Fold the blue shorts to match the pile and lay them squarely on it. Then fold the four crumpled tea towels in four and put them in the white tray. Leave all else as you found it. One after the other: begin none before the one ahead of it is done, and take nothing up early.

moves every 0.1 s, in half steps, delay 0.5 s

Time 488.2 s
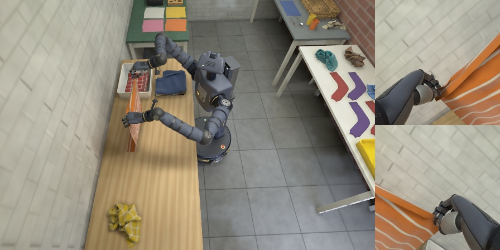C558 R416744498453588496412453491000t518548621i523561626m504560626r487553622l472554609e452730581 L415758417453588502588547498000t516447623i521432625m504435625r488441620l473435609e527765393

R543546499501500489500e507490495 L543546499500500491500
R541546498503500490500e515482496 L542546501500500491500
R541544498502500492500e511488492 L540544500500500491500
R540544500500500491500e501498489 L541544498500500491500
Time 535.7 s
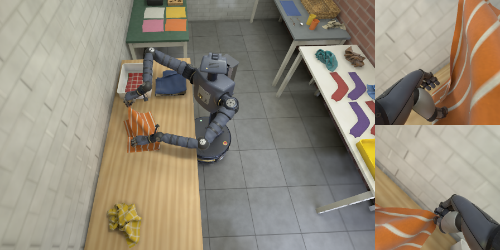C558 R388805487467594492409466477000t516549621i522557625m504553624r487551622l472553609e429759578 L402846429450587499587550502057t515490624i521417625m504417625r488417622l472415609e526812410

L479498498
L479500498
L478500500
L479498498
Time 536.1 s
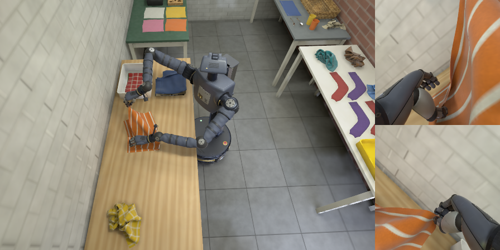C558 R388805488467594492409466477000t516549621i522557625m504553624r487551622l472553609e429759578 L398847428447585498585553504057t515490624i521417625m504417625r488417622l472415609e523815414

L482496500
L489498499
L496498500
hold
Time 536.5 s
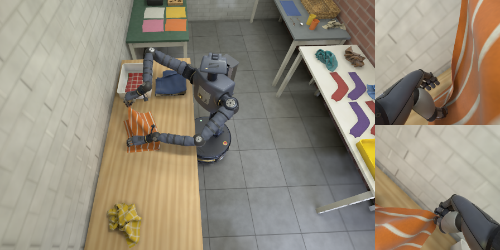C558 R388805487467594492409466477000t516549621i522557625m504553624r487551622l472553609e429759578 L394847428447585498585553504057t515490624i521417625m504417625r488417622l472415609e518812417

hold
hold
L500500500
hold
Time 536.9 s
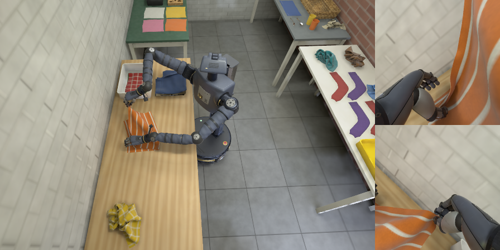C558 R388805488467594492409466477000t516549621i522557625m504553624r487551622l472553609e429759578 L391846428447585498585553504057t515490624i521417625m504417625r488417622l472415609e516810419

hold
L495504502501500489500
L491506500501500476500
R499500502 L487504498501500471500
L489504499502500474500t500498500i500501500r500503500l500503500
L496502503500502482500t500493500i500503500m500502500r500506500l500506500
L504500502500502491500t500496500i500504500m500503500r500503500l500502500
L504500500501500494500t500494500m500502500r500504500l500504500
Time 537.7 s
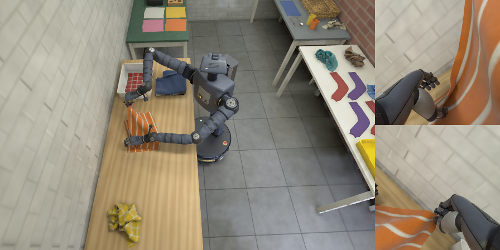C558 R389805487467594492409466477000t516549621i522557625m504553624r487551622l472553609e429759578 L390847428452588498588548504057t515490624i521417625m504417625r488417622l472415609e512804421

L504502500t501486498i500508499m500505499r500503500l500504500
L504502502500500496500t500497500i500504500m500505500l500503500
L504504500500500496500t500494500i500504500m500503500r500504500l500504500
L504502500501500494500t499502501m500502500
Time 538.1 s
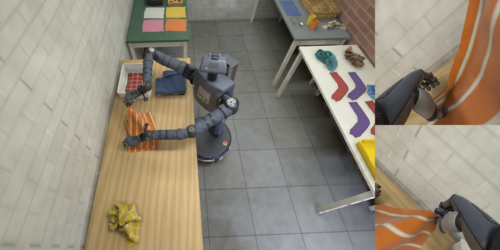C558 R388805488467594492409466477000t516549621i522557625m504553624r487551622l472553609e429759578 L390849428467594499594533503051t515485624i521420625m504419625r488421622l472419609e507800427

L504502500501500494500t500499500r500504500l500504500
L504500500500500496500t500490498i500506499m500504499r500504500l500504500
L504502500500500496500t500497500i500504500m500504500r500505500l500504500
L505502498500500496500m500504501l500504500
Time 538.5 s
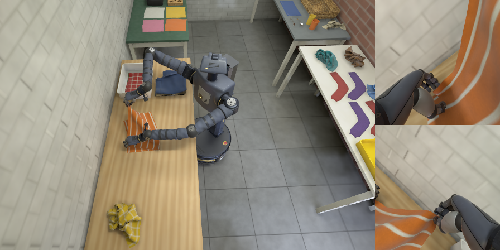C558 R388805488467594492409466477000t516549621i522557625m504553624r487551622l472553609e429759578 L390849428470595499595530503038t516478623i521425625m504423625r488424622l472422609e507799427

L504500500t499501502i500502501m500504501r500505500l500505500
L505500498t500499501i500503501m500504501
L507502499t500497500i500504500m500505500r500505500l500505500
L506502501t500495500i500506500m500506500
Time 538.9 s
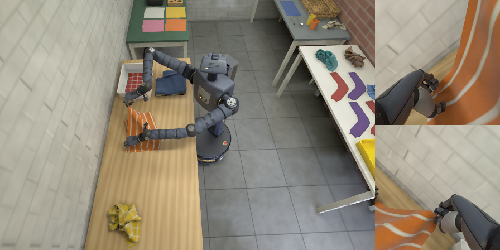C558 R388805488467594492409466477000t516549621i522557625m504553624r487551622l472553609e429759578 L391850428474597499596526504031t515473623i521429625m504426624r488429622l472427609e506799428

L506500501t500495500i500506500m500506500r500505500l500505500
L506500501i500505500m500506500
L506500501t500495500i500506500m500506500r500505500l501505500
L506500501t500495500i500505500m500506500e502490492
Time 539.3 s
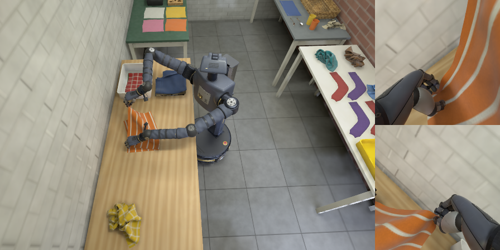C558 R388805488467594492409466477000t516549621i522557625m504553624r487551622l472553609e429759578 L393850428475597499597525504027t515473625i521432626m504431626r488434622l472432610e507799427

L504500500t500496499i500503499m500502499r500505500l500505500e501488494
L504500500t501486495i499508497m500504498r500506500l500506500e505496494
L506500501t500496500i500505500m500506500r500506500l500506500
L504500500i500502501m500504501r500506499l500506500
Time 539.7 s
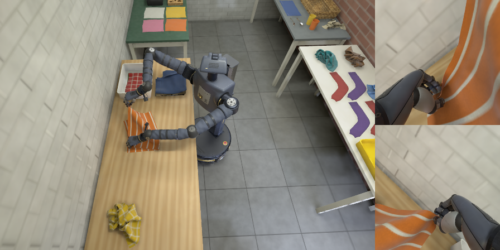C558 R388805488467594492409466477000t516549621i522557625m504553624r487551622l472553609e429759578 L394850428475597500597525504013t515468625i521439626m504439626r488440622l472438610e508799425

Lt499502502i500502501m500504501r500506499l500506500
Lt500498501i500505500m500505500r500505500
Lt500496500m500506499r500503500
Lt500495500i500506499m500505500
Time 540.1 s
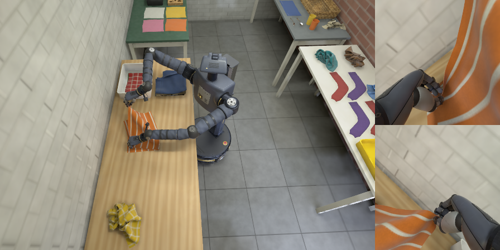C558 R388805488467594492409466477000t516549621i522557625m504553624r487551622l472553609e429759578 L395850428475597500597525504000t516458622i521446624m504444625r488447622l472445610e509798423

Lt500494500
Lt500493499i500504499m500501500
Lt502483493i499509496m501505497
Lt503469487i498516493m501508495
